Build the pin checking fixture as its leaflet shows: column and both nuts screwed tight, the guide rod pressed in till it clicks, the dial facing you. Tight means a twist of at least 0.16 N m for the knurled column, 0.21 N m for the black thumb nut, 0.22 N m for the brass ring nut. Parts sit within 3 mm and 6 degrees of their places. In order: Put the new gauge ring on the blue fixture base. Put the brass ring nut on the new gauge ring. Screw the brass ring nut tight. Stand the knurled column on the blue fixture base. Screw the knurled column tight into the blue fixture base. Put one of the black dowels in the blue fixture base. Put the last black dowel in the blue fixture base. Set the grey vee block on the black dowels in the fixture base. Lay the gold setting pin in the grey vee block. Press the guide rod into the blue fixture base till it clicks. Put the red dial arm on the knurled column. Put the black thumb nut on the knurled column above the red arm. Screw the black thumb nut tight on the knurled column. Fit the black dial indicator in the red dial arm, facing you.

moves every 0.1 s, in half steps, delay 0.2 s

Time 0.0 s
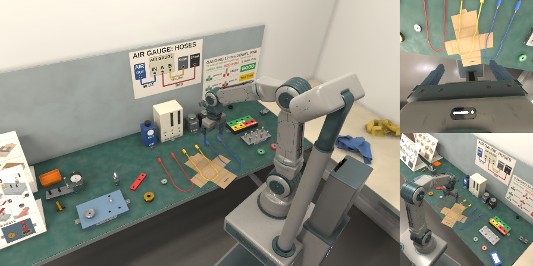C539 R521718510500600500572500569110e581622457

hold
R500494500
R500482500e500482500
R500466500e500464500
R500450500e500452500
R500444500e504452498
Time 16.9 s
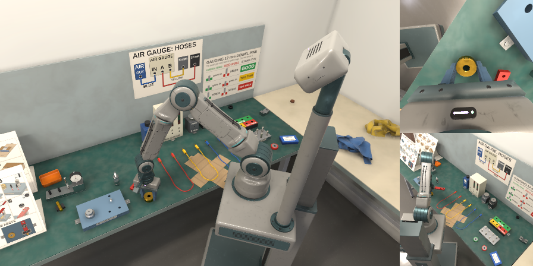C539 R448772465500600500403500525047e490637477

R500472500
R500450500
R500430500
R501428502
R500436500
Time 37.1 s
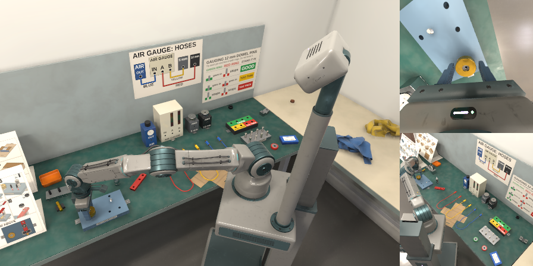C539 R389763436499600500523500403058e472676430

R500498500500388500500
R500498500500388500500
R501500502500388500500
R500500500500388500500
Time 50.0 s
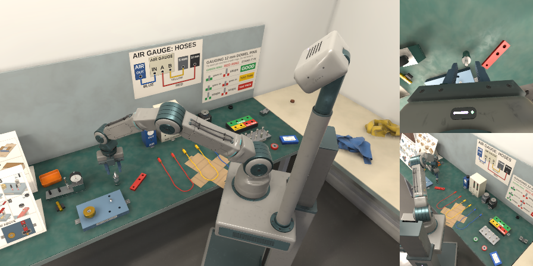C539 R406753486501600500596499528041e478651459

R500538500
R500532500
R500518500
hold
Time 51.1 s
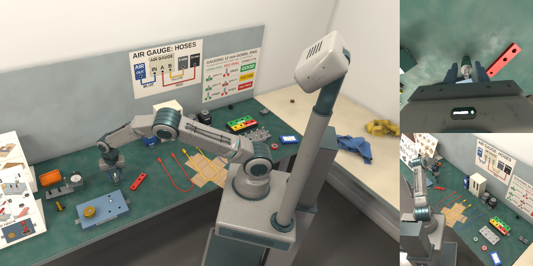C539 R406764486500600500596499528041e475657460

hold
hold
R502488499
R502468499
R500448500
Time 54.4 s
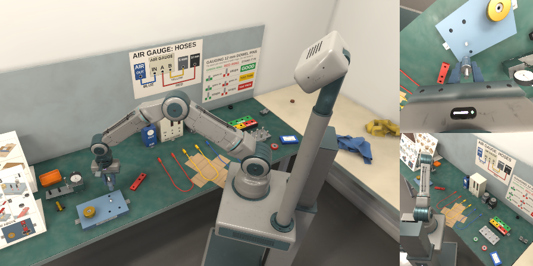C539 R406749465500600501403500475025e482647474

R501498478498404501500
R500498476500406500500
R499502478500408500500
R502506479500410500500
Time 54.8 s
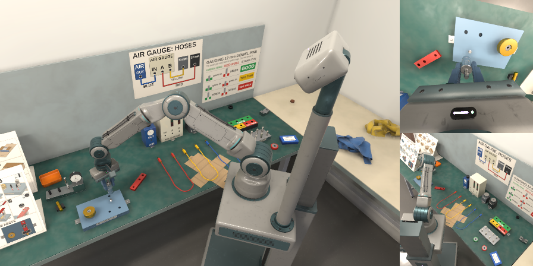C539 R406749460500600500440500420025e482649478

R502506486500422500500
R500506491500440500500
R499506494500460500500
R501504497500476500500
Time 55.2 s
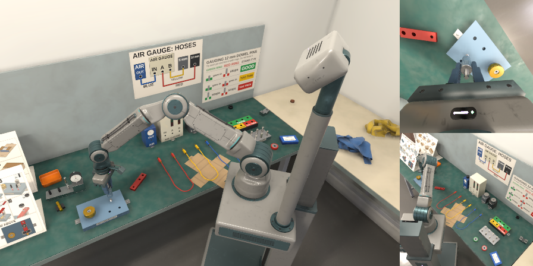C539 R406751457500600500491500400025e481652480

R500502500500486500500
R501500502500490500500
R500500500500494500500
hold
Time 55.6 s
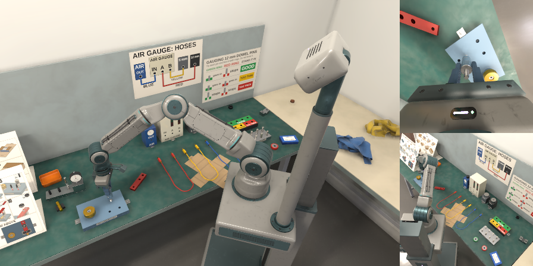C539 R406752457500600500504500400025e481653481

hold
R500500500498500501500
R501504502
R501510502497500499500
R500514500
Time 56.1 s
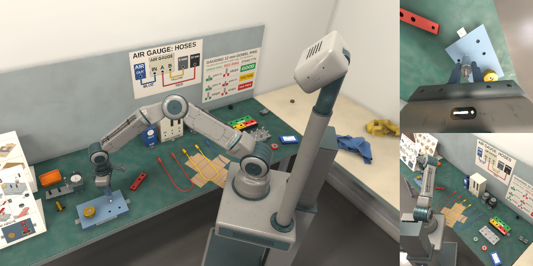C539 R406752457500600500505500400025e481653481

R500518500
R500518500
R500516500
R500512500500508500500
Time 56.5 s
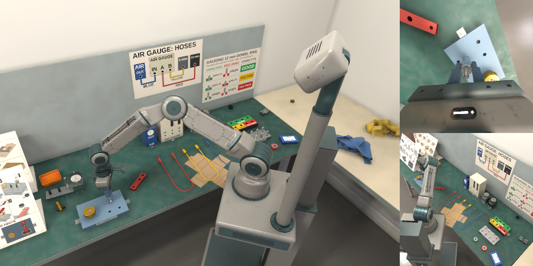C539 R406756457500600499505499400025e480655482

R500506500500544500500
R500504500500586500500
R500504500500612500500
R500504500500618500500
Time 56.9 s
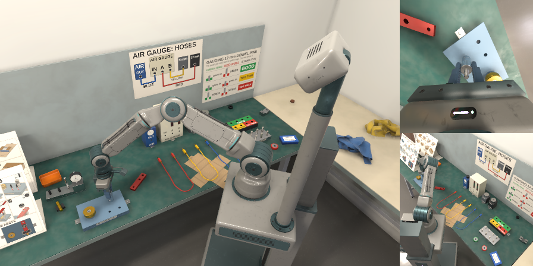C539 R406757457500600499494499400025e479655481

R500502500499618498500
R500502500499616498500
R500502500500616500500
R502502499502616499500
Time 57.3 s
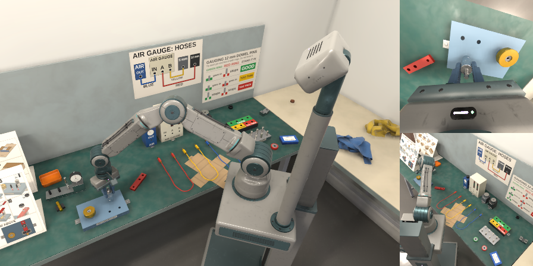C539 R406757457500600499419499442024e479652473

R502502499502616499500
R502502499502616499500
R500502500501616497500
R500502500501616497500
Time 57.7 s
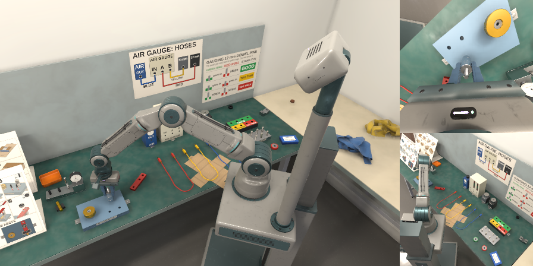C539 R406757457499600499400500510024e479650468

R500502500501616497500
R499502498501616497500
R499502498499616498500
R499502498499616498500
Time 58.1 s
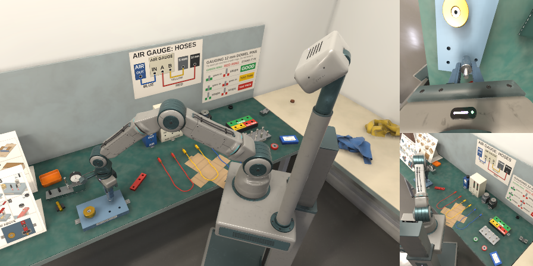C539 R406758457499600499447500585024e479649459

R500502500499616498500
R500502500499616498500
R500502500499616498500e496510458
R500500500499616498500
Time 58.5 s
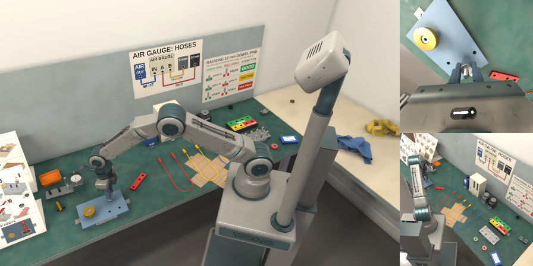C539 R406758457499600499526501597024e479649451

R500500500499616498500
R500500500499616498500
R500500500499616498500
R500500500500616500500
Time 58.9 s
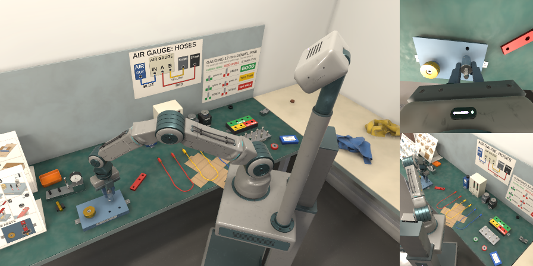C539 R406758457500600499583501556024e479651445

R500500500502616499500
R501500502501616497500
R501500502501616497500
R503500501501608497500
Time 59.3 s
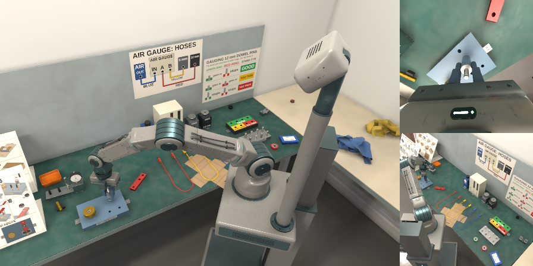C539 R406758457500600499598500478024e479653438

R503500501501570497500
hold
R503500501499504498500
hold
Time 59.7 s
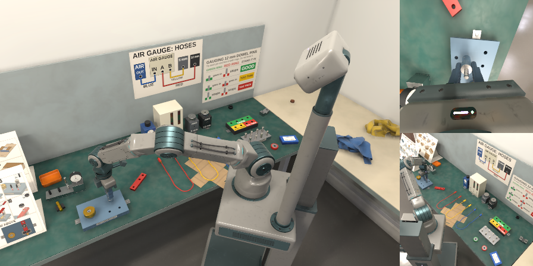C539 R406758457499600499560500420024e479656433

hold
R503502501499500498514
R503502501499500498512
R500500500
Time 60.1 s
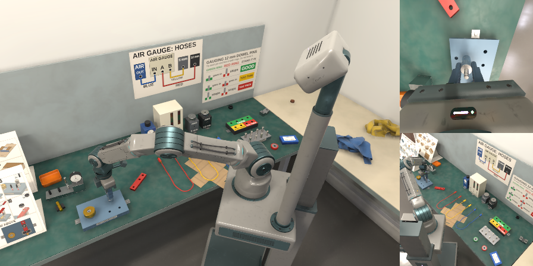C539 R406758457499600499559500419038e479656433

hold
R500500500500492500500
R500500500500454500500
R500500500500414500500
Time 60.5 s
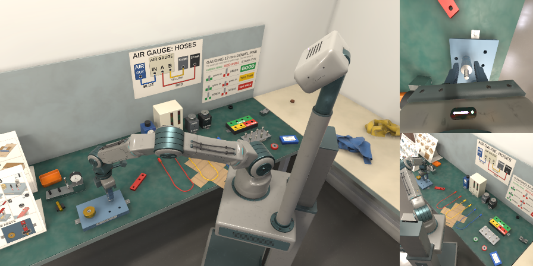C539 R406758457500600499560499420036e479656433

R501498502500392500500
R500498500500386500500
R500500500498386501500
R500500500498386501500e500488529
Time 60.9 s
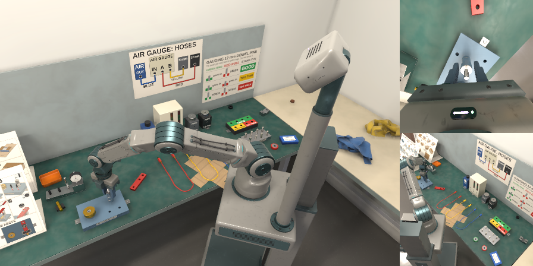C539 R406758457500600499597500475036e479653438

R501500502499386503500
R502500499501384502500
R500500500500386500500
R498498501500386500500
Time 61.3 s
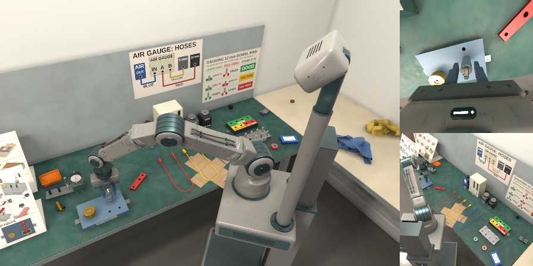C539 R406758457500600499590501544036e479651443

R500498500500386500500
R502500499500386500500
R500500500500386500500
R498500501498386501500
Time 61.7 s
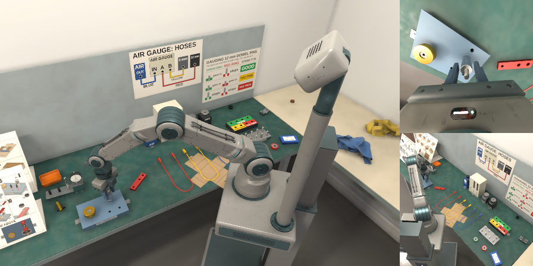C539 R406758457500600500520500598036e479649452

R500500500498386501500
R501500502500386500500
R500500500500386500500
R500500500500386500500
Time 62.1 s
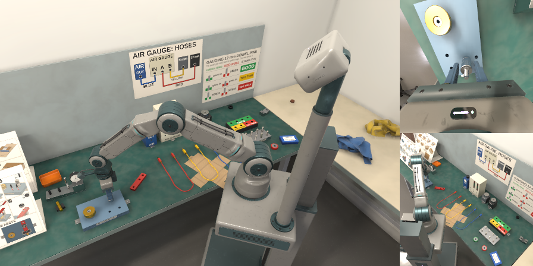C539 R406758457500600499452501588036e479649458

R500500500500386500500
R502500499500386500500
R500500500500386500500
R501500502498386501500
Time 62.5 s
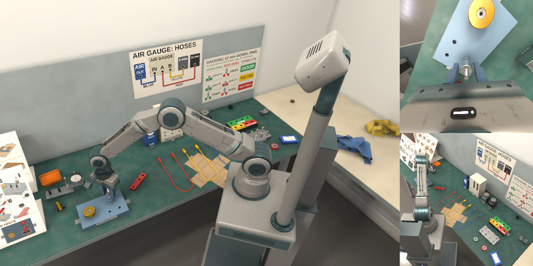C539 R406758457500600500401500516036e479650467

R501500502498386501500
R500500500498386501500
R499500498500386500500
R500500500500394500500
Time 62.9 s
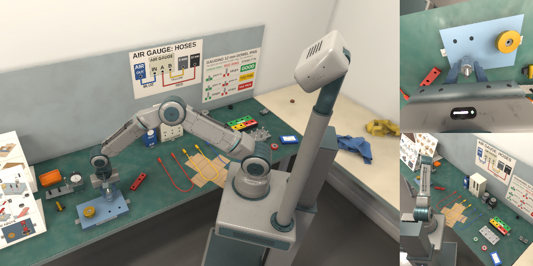C539 R406758457500600499420500440036e479652475

R501500502500430500500
hold
R499500498
hold
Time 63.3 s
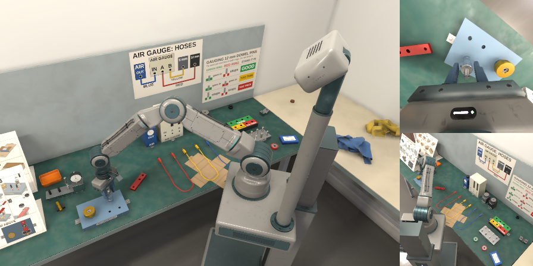C539 R406758457501600499459500409036e479654479

R500500500500500500481
hold
hold
hold
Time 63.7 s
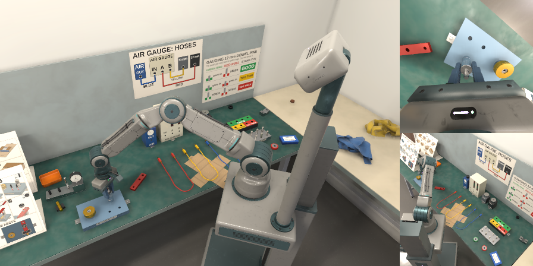C539 R406758457500600499459500409025e479654479

R500500500500508500500
R500500500500544500500
R500500500500586500500
R500500500500610500500
R500500500500614500500e500484458
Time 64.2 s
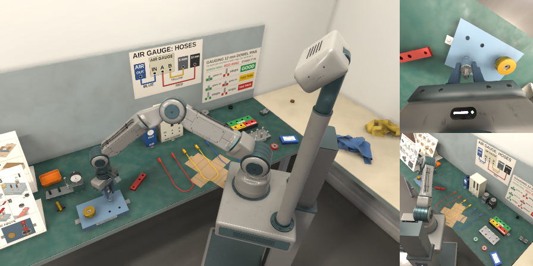C539 R406758457500600499435500424025e479653476

R500500500500614500500
R500500500502614499500
R500500500502614499500
R500500500502614499500
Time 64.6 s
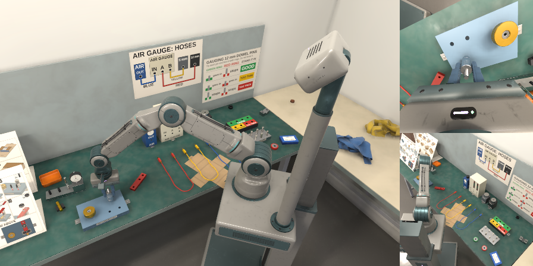C539 R406758457500600499400500495025e479651468

R500500500501614497500
R500498500501614497500
R500498500501614497500
R500498500501614497500
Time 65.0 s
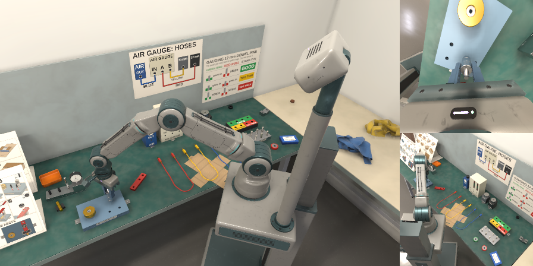C539 R406758457500600499427500568025e479649461

R500498500500614500500
R500498500500614500500
R500498500500614500500
R500498500500614500500
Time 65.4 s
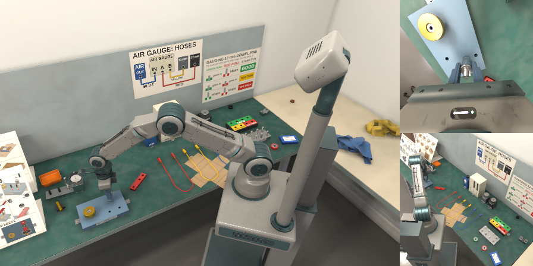C539 R406758457500600499498501600025e479649454

R500498500500616500500
R500498500499616498500
R500498500499614498500
R500498500501614497500
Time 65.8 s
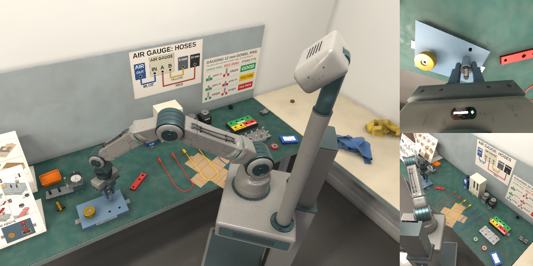C539 R406758457500600499564501577025e479650449

R500498500502614499500
R500498500502614499500
R500498500502614499500
R500498500501614497500
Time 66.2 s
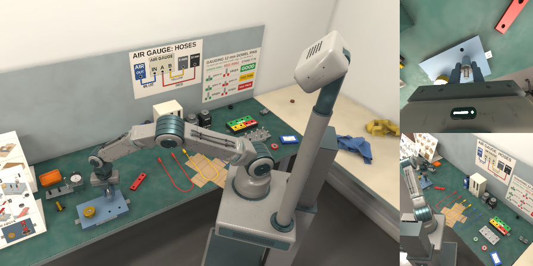C539 R406758457500600499600500497025e479652440

R500498500501614497500
R502498499501606497500
R502498499500570500500
R502496499500530500500
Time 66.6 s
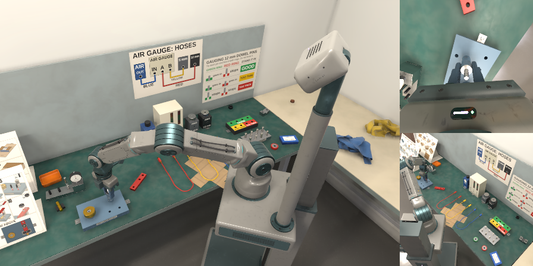C539 R406758457500600499569500427025e479655434

hold
hold
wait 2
R502496499500498500515
R502496499500498500511
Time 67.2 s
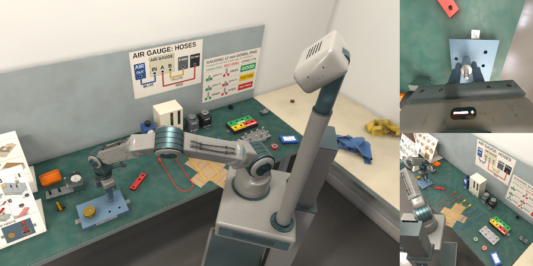C539 R406758457500600499558500419025e479656433

R501500502
hold
R501502502499476498500
R502500499500434500500e499494512
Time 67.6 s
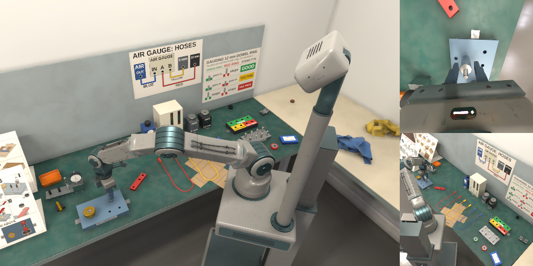C539 R406758457500600499559500419036e479656433

R500500500500400500500
R500500500500388500500
R499498503498386501500
R501498502498386501500
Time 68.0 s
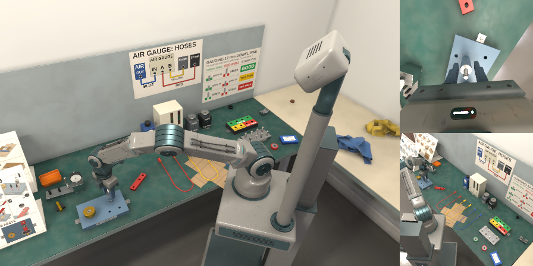C539 R406758457500600499585500448036e479655435

R501500502498386501500
R500500500500386500500
R500500500500386500500
R500500500500386500500
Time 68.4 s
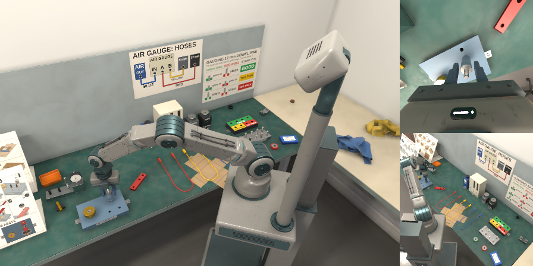C539 R406758457500600499594500535036e479651444

R500500500498386501500
R500498500498386501500
R500498500498386501500
R500500500500386500500
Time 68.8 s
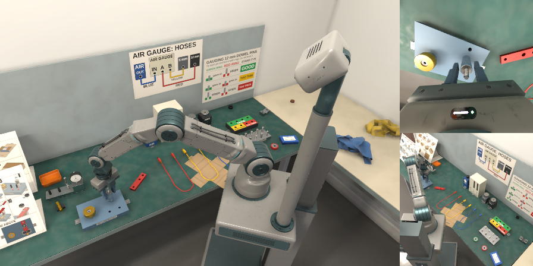C539 R406758457500600499540501592036e479650452

R500502500500386500500
R500500500500386500500
R501500502498386501500
R500500500498386501500e503500530
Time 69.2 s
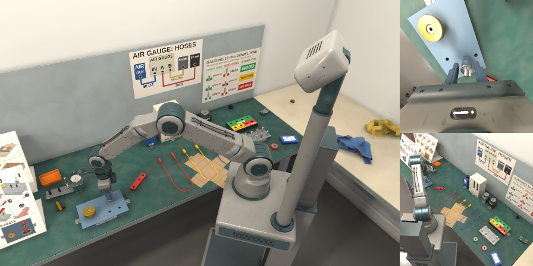C539 R406758457500600499461501592036e479650459

R500500500500386500500
R502500499501386502500
R500500500498386501500
R501500502498386501500
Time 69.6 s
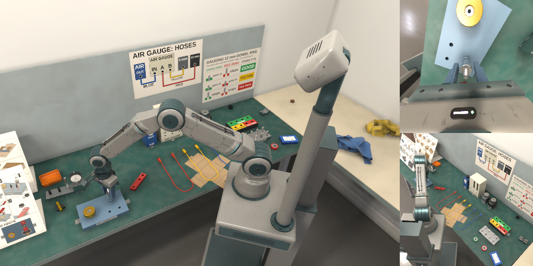C539 R406758457500600499407501536036e479650465

R500500500500386500500
R500500500501386502500
R500500500500386500500
R501500502498386501500
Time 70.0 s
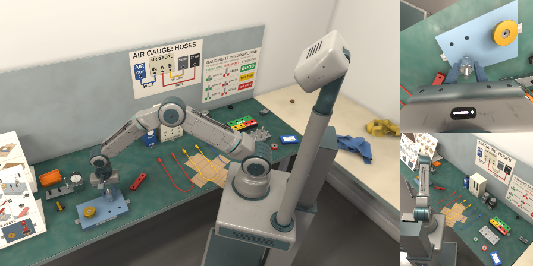C539 R406758457500600499409500458036e479652473

R500500500498410501500
R500498500500452500500
R500500500500486500500
hold
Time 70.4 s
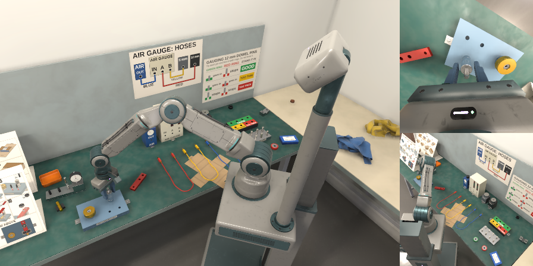C539 R406758457500600499457499410036e479654478

hold
R500500500500500500480
hold
hold
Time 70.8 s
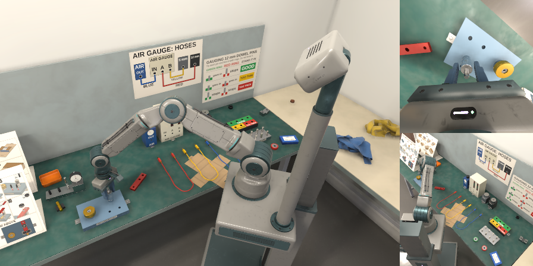C539 R406758457500600499459499409036e479654478

hold
R502500499500524500500
R502500499500568500500
R502500499500602500500
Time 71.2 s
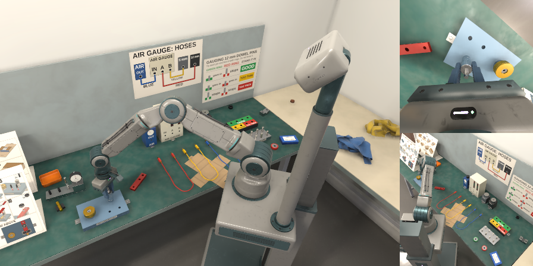C539 R406758457500600499459499409025e479654478

R502500499500614500500
R502500499500614500500
R502500499499614498500
R502500499499614498500
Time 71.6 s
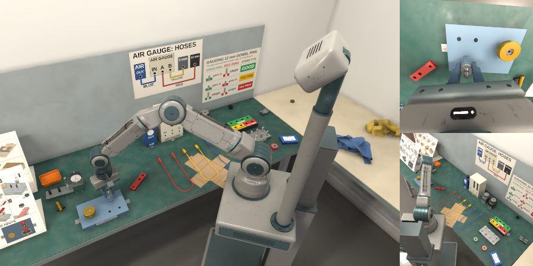C539 R406758457500600499410499456025e479651472

R500500500501614497500
R500498500501614497500
R500498500501614497500
R500498500501614497500
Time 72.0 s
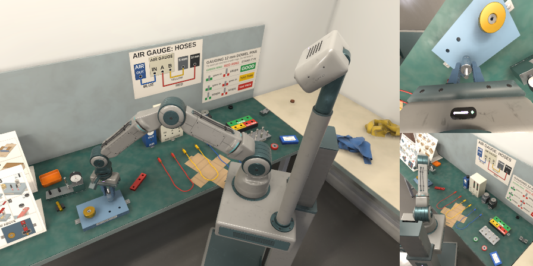C539 R406758457500600499406500534025e479650465

R500498500501614497500
R500498500499614498500
R500498500500614500500
R500498500499616498500
